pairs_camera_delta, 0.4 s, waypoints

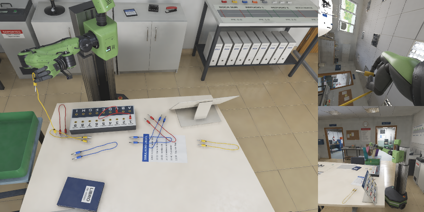R -565 -111 1010, -79 49 -36, 49 17 -86, 2, tips 18 34 107, 19 57 108, 7 45 63, -10 44 55. Base. Camera 1358, 8 -63 -77

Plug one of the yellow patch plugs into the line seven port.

position x=+0 y=+0 z=+0 grip=-2 thumb thumb_x=+1 thumb_y=+10 thumb_z=-5 index index_x=+1 index_y=-9 index_z=-5 middle middle_x=+0 middle_y=+0 middle_z=+0 ring ring_x=+0 ring_y=+0 ring_z=+0 | base forward=+0 left=+0 turn_left=+0.0
